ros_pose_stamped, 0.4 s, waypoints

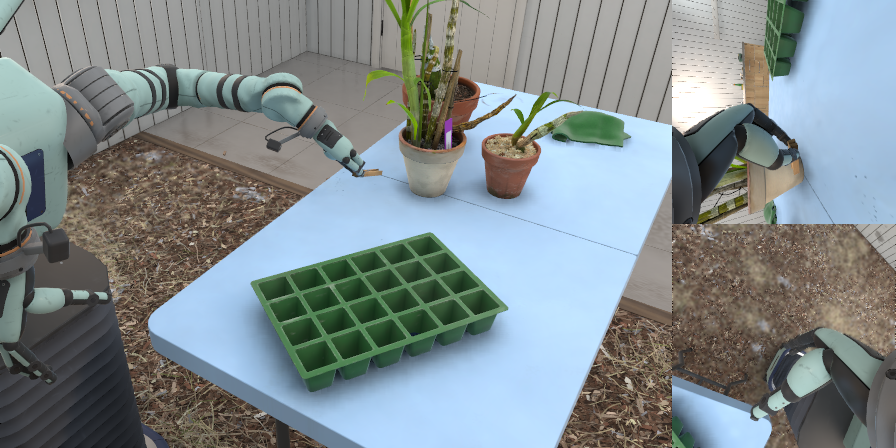R 450 -90 200, 17 62 -77, -21 -74 -64, 81, tips 13 -11 103, 18 89 104, 3 89 105. L 399 579 69, 25 54 -80, -94 32 -8, 2, tips 13 -28 104, 14 -48 105, 6 -38 52. Camera 955 -357 683, -45 70 -56, 84 54 0
right_pose: {position: {x: 0.4504, y: -0.0898, z: 0.1998}, orientation: {x: -0.931, y: 0.128, z: -0.047, w: 0.338}}
right_gripper: {position: 0.0806}
right_thumb: {thumb_x: 0.0131, thumb_y: -0.0106, thumb_z: 0.1032}
right_index: {index_x: 0.0180, index_y: 0.0894, index_z: 0.1041}
right_middle: {middle_x: 0.0029, middle_y: 0.0892, middle_z: 0.1052}
left_pose: {position: {x: 0.3986, y: 0.5794, z: 0.0692}, orientation: {x: -0.564, y: 0.764, z: 0.150, w: 0.275}}
left_gripper: {position: 0.0017}
left_thumb: {thumb_x: 0.0132, thumb_y: -0.0285, thumb_z: 0.1042}
left_index: {index_x: 0.0136, index_y: -0.0480, index_z: 0.1046}
left_middle: {middle_x: 0.0055, middle_y: -0.0376, middle_z: 0.0524}

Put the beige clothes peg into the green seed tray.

right_pose: {position: {x: 0.4506, y: -0.0899, z: 0.2000}, orientation: {x: -0.931, y: 0.128, z: -0.046, w: 0.339}}
right_thumb: {thumb_x: 0.0132, thumb_y: -0.0106, thumb_z: 0.1032}
right_index: {index_x: 0.0179, index_y: 0.0888, index_z: 0.1044}
right_middle: {middle_x: 0.0030, middle_y: 0.0894, middle_z: 0.1052}
left_pose: {position: {x: 0.4332, y: 0.4813, z: 0.1007}, orientation: {x: -0.559, y: 0.810, z: 0.034, w: 0.172}}
left_gripper: {position: 0.0000}
left_thumb: {thumb_x: 0.0151, thumb_y: -0.0454, thumb_z: 0.0982}
left_index: {index_x: 0.0167, index_y: -0.0315, index_z: 0.0976}
left_middle: {middle_x: 0.0055, middle_y: -0.0372, middle_z: 0.0531}
